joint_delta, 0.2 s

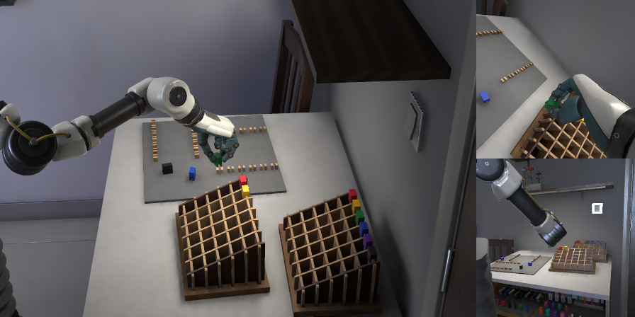R joints 14 43 84 26 -63 26, 498 -549 156, 4 -1 -100, 89 -46 4, 9, tips 15 34 124, 23 57 125, 6 58 125, -10 42 56, -22 42 51. Torso joints 442. Base. Camera -560 -1582 1067, 63 57 -53, 67 -74 -1

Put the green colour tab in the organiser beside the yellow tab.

R488564471544519531491t501515495i498491497m500493497r500501500l501499501 B500500500
